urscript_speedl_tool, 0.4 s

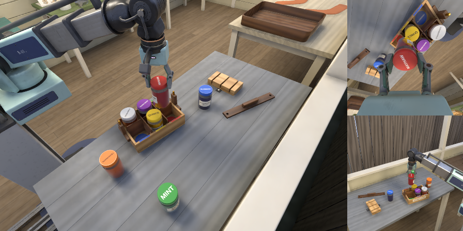R -69 386 471, -1 100 0, -99 -1 14, 55. Base. Camera 621, -4 76 65, 100 6 0

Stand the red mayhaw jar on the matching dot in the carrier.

speedl(in_tool([-0.034, -0.032, 0.007, 0.00, 0.00, 0.00]), a=5)
rq_move(132)
set_base([0.000, 0.000, 0.000])
